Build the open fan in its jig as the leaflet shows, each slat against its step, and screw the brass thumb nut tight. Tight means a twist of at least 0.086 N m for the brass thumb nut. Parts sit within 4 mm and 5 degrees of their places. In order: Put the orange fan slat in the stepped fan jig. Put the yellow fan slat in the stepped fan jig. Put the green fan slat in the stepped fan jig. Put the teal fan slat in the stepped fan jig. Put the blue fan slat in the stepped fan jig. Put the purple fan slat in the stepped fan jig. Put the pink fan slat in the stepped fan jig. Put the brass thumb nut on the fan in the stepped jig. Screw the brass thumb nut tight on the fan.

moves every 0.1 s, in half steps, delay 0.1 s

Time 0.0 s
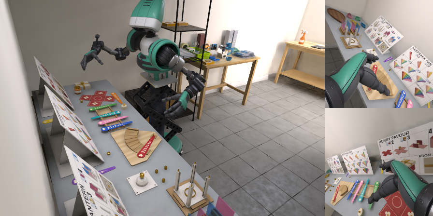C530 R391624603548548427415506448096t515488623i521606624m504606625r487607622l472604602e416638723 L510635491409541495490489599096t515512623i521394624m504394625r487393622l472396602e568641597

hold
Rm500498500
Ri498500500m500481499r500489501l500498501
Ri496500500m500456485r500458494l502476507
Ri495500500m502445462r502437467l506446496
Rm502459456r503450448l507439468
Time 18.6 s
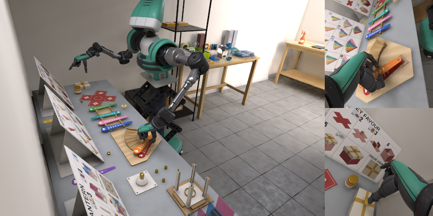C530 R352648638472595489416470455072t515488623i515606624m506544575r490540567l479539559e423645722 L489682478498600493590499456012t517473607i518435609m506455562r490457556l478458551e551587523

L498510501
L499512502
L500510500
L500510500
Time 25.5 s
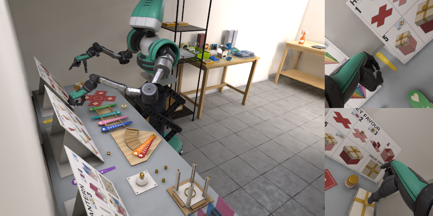C530 R352648638472595489416470455072t515488623i515606624m506544575r490540567l479539559e423645722 L373672542492600498593508537000t518462606i519444608m506457574r490460566l478461559e479635530

L466552503501484488500
L488532499
L499514498
L503506497500500500500
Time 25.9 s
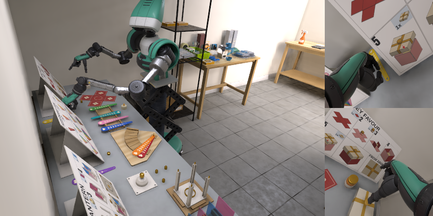C530 R352648638472595489416470455072t515488623i515606624m506544575r490540567l479539559e423645722 L366681543500600500589500546000t518462606i519444608m506457574r490460566l478461559e472636536

hold
hold
L499510498
L497518497
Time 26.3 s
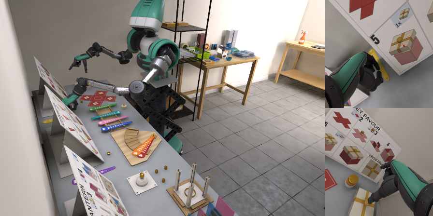C530 R352648638472595489416470455072t515488623i515606624m506544575r490540567l479539559e423645722 L366682543500600500589500545000t518462606i519444608m506457574r490460566l478461559e472636536

L499522498
L499520498
L500516500
L500510500
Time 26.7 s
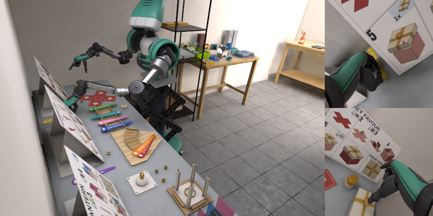C530 R352648638472595489416470455072t515488623i515606624m506544575r490540567l479539559e423645722 L366686542500600500589500545000t518462606i519444608m506457574r490460566l478461559e472637537

hold
L500502500
hold
hold
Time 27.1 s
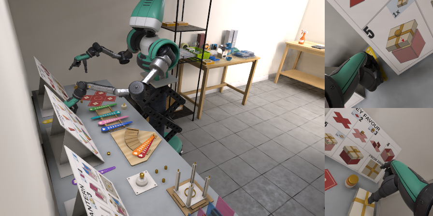C530 R352648638472595489416470455072t515488623i515606624m506544575r490540567l479539559e423645722 L366687542500600500589500545000t518462606i519444608m506457574r490460566l478461559e472637537

hold
L500502500
L500506500
L500508500
L500508500
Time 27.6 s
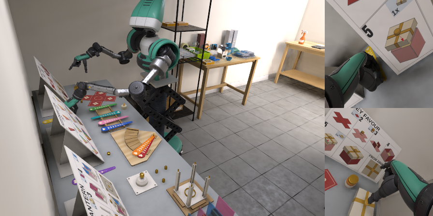C530 R352648638472595489416470455072t515488623i515606624m506544575r490540567l479539559e423645722 L366688542500600500589500545000t518462606i519444608m506457574r490460566l478461559e472638537

L502510501
L502498501i499499501
hold
hold
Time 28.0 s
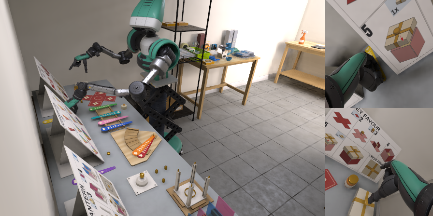C530 R352648638472595489416470455072t515488623i515606624m506544575r490540567l479539559e423645722 L366688542500600500589500545000t518462606i519444608m506457574r490460566l478461559e472638537

hold
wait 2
L502500501
L508502500
L518502503
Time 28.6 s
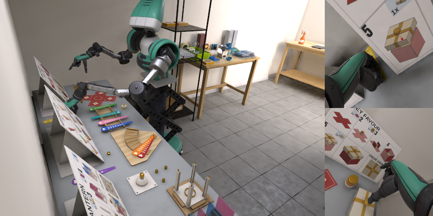C530 R352648638472595489416470455072t515488623i515606624m506544575r490540567l479539559e423645722 L366688542500600500589500545000t518462606i519444608m506457574r490460566l478461559e473638537

L529504506
L540504507
L543504508
L545502509i500500501
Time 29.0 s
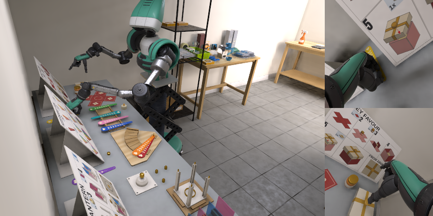C530 R352648638472595489416470455072t515488623i515606624m506544575r490540567l479539559e423645722 L374688544499600500589501546000t518462606i519444608m506457574r490460566l478461559e479640534

L545502509
L545504509
L545504509
L545504509
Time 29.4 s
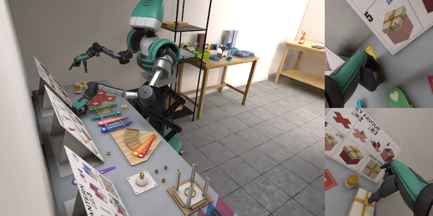C530 R352648638472595489416470455072t515488623i515606624m506544575r490540567l479539559e423645722 L383688545499600500589501545000t518462606i519444608m506457574r490460566l478461559e487641531

L545504509
L545504509
L545504509
L540504507
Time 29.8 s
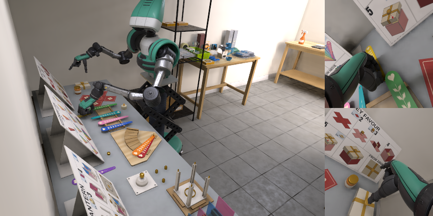C530 R352648638472595489416470455072t515488623i515606624m506544575r490540567l479539559e423645722 L392688547499600500589501546000t518462606i519444608m506457574r490460566l478461559e495641528

L527504506
L517504505
hold
L504504501
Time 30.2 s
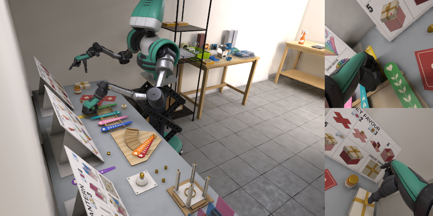C530 R352648638472595489416470455072t515488623i515606624m506544575r490540567l479539559e423645722 L396688548499600500589501546000t518461606i519444608m506457574r490460566l478461559e498641527

Li499499501
hold
L502500501501502498500t499507501i498494500
L502494501501506498500t499513501i497487500
L501484498500520500500t498521501i497482499
L499474498500542500500t499522501i499490499
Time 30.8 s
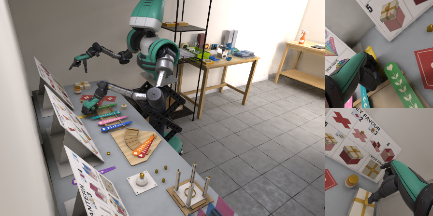C530 R352648638472595489416470455072t515488623i515606624m506544575r490540567l479539559e423645722 L396687548500600500591500542004t517465605i517435608m506457574r490460566l478461559e498640526

L493472494502562501500t499519501
L482474489502570501500t500502500i500501500
L476480483501574502500t500495500
L474484482501574502500
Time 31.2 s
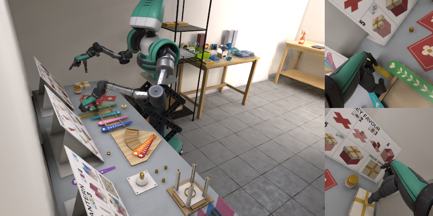C530 R352647638472595489416470455072t515488623i515606624m506544575r490540567l479539559e423645722 L394682546501600500600499499025t516483607i517428607m506457574r490460566l478461559e499633521

L474484482501574502500t500496500
L475482485503574503500
L475488485503572503500
L479502486501570502500
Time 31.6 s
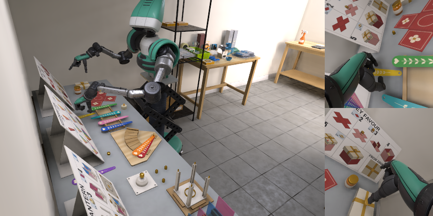C530 R352648638472595489416470455072t515488623i515606624m506544575r490540567l479539559e423645722 L388679543500600501585500448020t516478607i517428607m506457574r490460566l478461559e489630522

L484514489499560502500
L493516496500538500500
L498512499500516500500
hold
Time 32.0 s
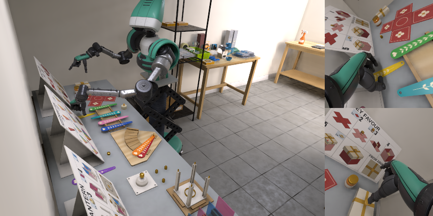C530 R352648638472595489416470455072t515488623i515606624m506544575r490540567l479539559e423645722 L386682541500600502561501421020t516478607i517428607m506457574r490460566l478461559e480630526

L500502500
hold
hold
L498512501499502502500
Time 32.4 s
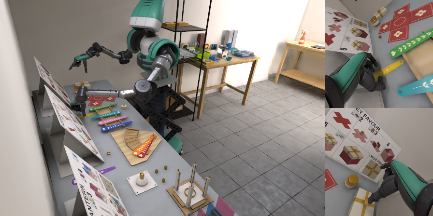C530 R352648638472595489416470455072t515488623i515606624m506544575r490540567l479539559e423645722 L385683541500600502561501421020t516478607i517428607m506457574r490460566l478461559e480630526

L498522501499504502500
L498528501
L498526501500502500500
L498520499
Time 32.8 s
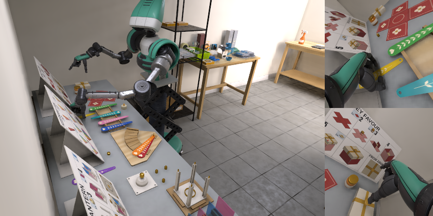C530 R352648638472595489416470455072t515488623i515606624m506544575r490540567l479539559e423645722 L385688541499600502559502419020t516478607i517428607m506457574r490460566l478461559e479632528

L500510500
L500504500
hold
Li500502500
Lt501497499i501504499m500500498r500500498l501500498
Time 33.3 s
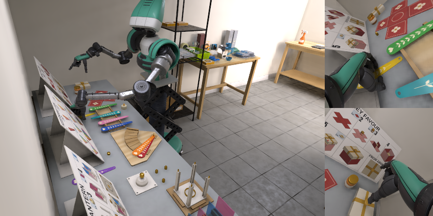C530 R352648638472595489416470455072t515488623i515606624m506544575r490540567l479539559e423645722 L385689541499600501559502419020t516478606i517429607m506457574r490460566l478461559e478633529

Lt501494498i501507498m500500497r500500497
Lt501490498i501509497m500500497r500500497l501499497
L500504500t501491498i501508497m500500497r500500497
Lt501492499i501507498m500500497r500500497l501500498
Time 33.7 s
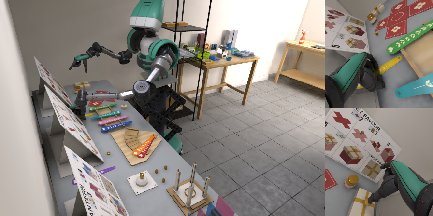C530 R352648638472595489416470455072t515488623i515606624m506544575r490540567l479539559e423645722 L385689541499600501559502419013t517473605i518434606m506457571r490460563l479460556e478633529

Lt501492498i501508498m500500497r500500497l500500498
Lt501491498m500500497r500500497l500500498
Lt501490497i502509497m500500497l500500498
Lm500500497r500499497l500499498
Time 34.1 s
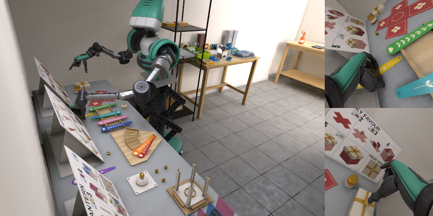C530 R352648638472595489416470455072t515488623i515606624m506544575r490540567l479539559e423645722 L385689541499600501559502419012t517473606i518434607m506457567r490460559l479460554e478633529

hold
Li501510496m500499498l500499498
hold
L502504501m500499498r500499499l500499499
L502502501
L500498500
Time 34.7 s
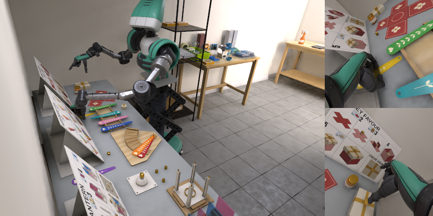C530 R352648638472595489416470455072t515488623i515606624m506544575r490540567l479539559e423645722 L385689541499600501559502419012t517472606i517434607m506456563r490459557l478458551e478633529

L502488501r499499499
L501476504
L504458516499500504500e513486485
L510444532498500508500e527486477
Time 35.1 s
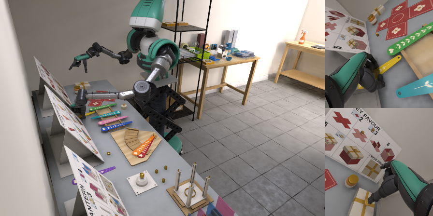C530 R352648638472595489416470455072t515488623i515606624m506544575r490540567l479539559e423645722 L385686542499600501559502419012t518472607i517434607m506455563r490458556l478458551e480631527

L531438544495496517500
L559442550491496524500
L591452522489496530500
L613470484490494528500
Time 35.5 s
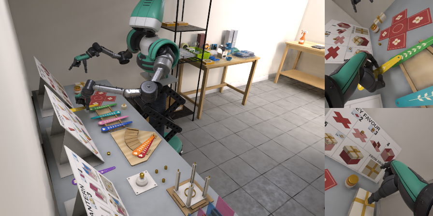C530 R352648638472595489416470455072t515488623i515606624m506544575r490540567l479539559e423645722 L393673551484599496560506420012t518472607i517434607m506455563r490458556l478458551e499629519

L620484459492494514500
L617490448496494499500
L610494442498494491500
L609496438501494488500
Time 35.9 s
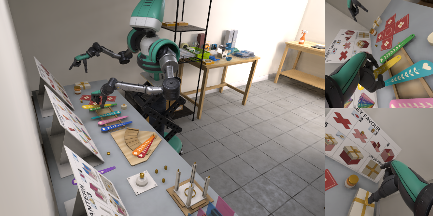C530 R352648638472595489416470455072t515488623i515606624m506544575r490540567l479539559e423645722 L418670542477597489563507423012t518472607i517434607m506455563r490458556l478458551e527615514

L610496434501492488500
L610498429499492489500
L610500429499492489500
L608500429499492489500e551406531
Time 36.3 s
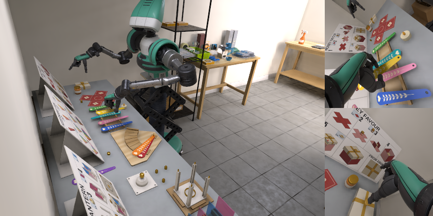C530 R352648638472595489416470455072t515488623i515606624m506544575r490540567l479539559e423645722 L441669528484598488567502426012t518472607i517434607m506455563r490458556l478458551e542591517

L606498428498492491500
L604498426498494493500
L605502424500494494500
L600502420504494493500
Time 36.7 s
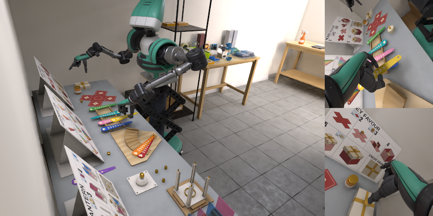C530 R352648638472595489416470455072t515488623i515606624m506544575r490540567l479539559e424645722 L463669513490599487571497430012t518472607i517434607m506455563r490458556l478458551e552578525

L595502415509494492500
L585506408512494493500
L558510400514496496500
L529518400513496498500
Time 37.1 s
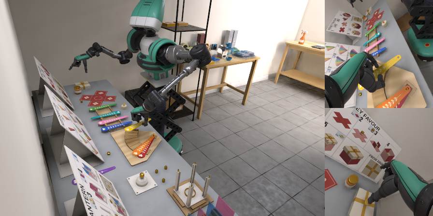C530 R352648638472595489416470455072t515488623i515606624m506544575r490540567l479539559e424645722 L482670494495600493574499433012t518472607i517434607m506455563r490458556l478458551e553580525

L507530425
L498538456
L495530482501500498500
L497518495
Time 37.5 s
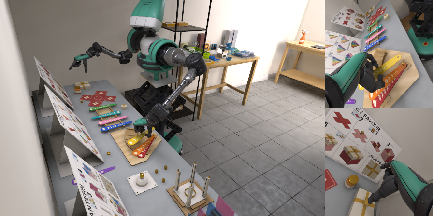C530 R352648638472595489416470455072t515488623i515606624m506544575r490540567l479539559e424645722 L484677481495600498575503434012t518472607i517434607m506455563r490458556l478458551e547590520

hold
hold
L500500500498500499500t499490495r500499500
hold
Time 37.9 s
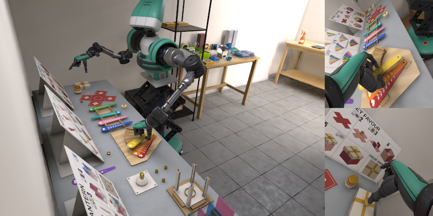C530 R352648638472595489416470455072t515488623i515606624m506544575r490540567l479539559e424645722 L484678480496600498575502434012t518472607i517434607m506455563r490458556l478458551e546590519

hold
L504502499499500498500
L511506497497500495500
L509508496497500495500
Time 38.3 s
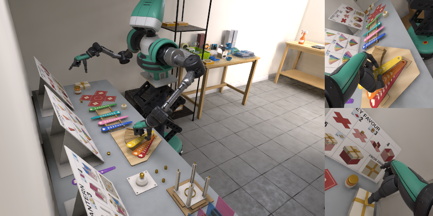C530 R352648638472595489416470455072t515488623i515606624m506544575r490540567l479539559e424645722 L485678480497600497575500434012t516472607i517434607m506455563r490457556l478458551e546590519

L505510497497502495500
hold
L500502500498500499500
hold
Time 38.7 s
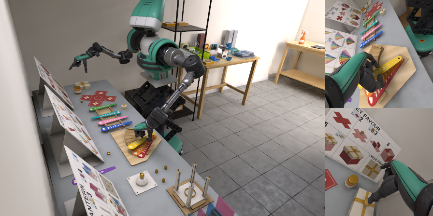C530 R352648638472595489416470455072t515488623i515606624m506544575r490540567l479539559e424645722 L486680479499600495575497433012t516472607i517434607m506455563r490457556l478458551e546591519

hold
L502500501502496501500
L502500501502492501500
hold
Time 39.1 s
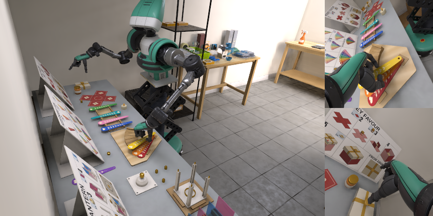C530 R352648638472595489416470455072t515488623i515606624m506544575r490540567l479539559e424645722 L486680479499600496576498435012t516472607i517434607m506455563r490457556l478458551e546590519

hold
L500500500
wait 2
L499502502
L498504501
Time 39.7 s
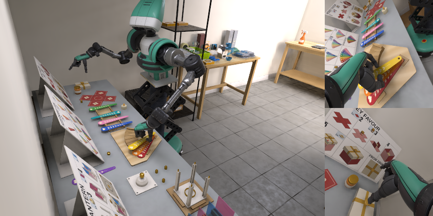C530 R352648638472595489416470455072t515488623i515606624m506544575r490540567l479539559e424645722 L486681480499600496577498436012t516472607i517434607m506455563r490457556l478458551e546590519

L498506501
L498506499
L498504499
L498502499
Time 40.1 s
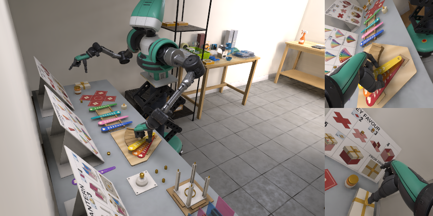C530 R352648638472595489416470455072t515488623i515606624m506544575r490540567l479539559e424645722 L485682480499600496577498436012t516472607i517434607m506455563r490457556l478458551e546591519

L498502501
L499502502
L501500502
L504500501
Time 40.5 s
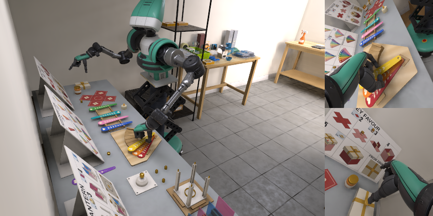C530 R352648638472595489416470455072t515488623i515606624m506544575r490540567l479539559e424645722 L485682480499600496577498436012t516472607i517434607m506455563r490457556l478458551e546591519

L504500499
hold
L499504498
L498508499
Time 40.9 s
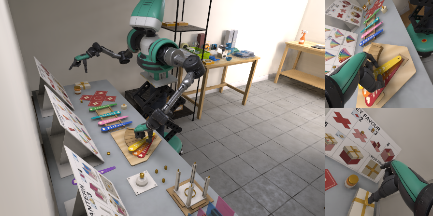C530 R352648638472595489416470455072t515488623i515606624m506544575r490540567l479539559e424645722 L486683480499600496577498436012t516472606i517434608m506455563r490457556l478458551e546591519

L498510501
L500508500
L500508500
L500508500
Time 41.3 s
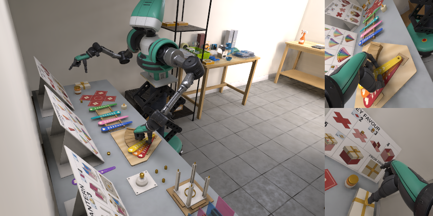C530 R352648638472595489416470455072t515488623i515606624m506544575r490540567l479539559e424645722 L485685480499600496577498436012t516472606i517434608m506455563r490457556l478458551e545592519

L500510500
L500510500
L499510502
L500498500
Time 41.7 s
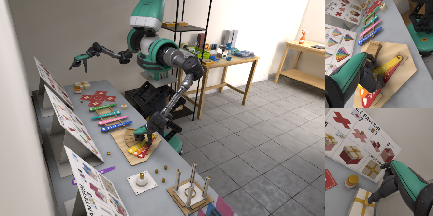C530 R352648638472595489416470455072t515488623i515606624m506544575r490540567l479539559e424645722 L485686480499600496577498436012t516472606i517434607m506455563r490457556l478458551e545593518

hold
L500498500
hold
hold
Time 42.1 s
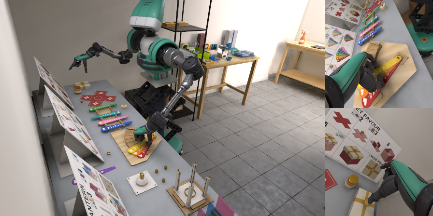C530 R352648638472595489416470455072t515488623i515606624m506544575r490540567l479539559e424645722 L485686480499600496577498436012t516472606i517434607m506455563r490457556l478458551e545593518

hold
L499500502500502500500
L498500501500504500500
L497500503500506500500
L497500503500506500500
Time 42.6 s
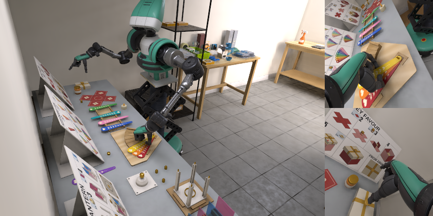C530 R352648638472595489416470455072t515488623i515606624m506544575r490540567l479539559e424645722 L485686480499600496575498434012t516472606i517434607m506455563r490457556l478458551e545593518

hold
hold
hold
Lt502491496i502509496
Lt501496498i501504498
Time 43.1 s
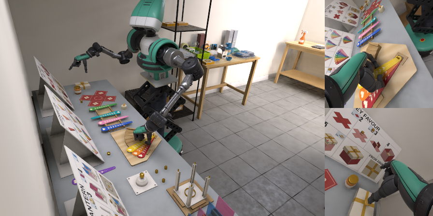C530 R352648638472595489416470455072t515488623i515606624m506544575r490540567l479539559e424645722 L485686480499600496574498433012t516472606i518434607m506455563r490457556l478458551e544594518

L500498500t499500500i499500500
Lt499501500i499499500
Lt499502500i499498500
Lt500503500i500497500m500500501
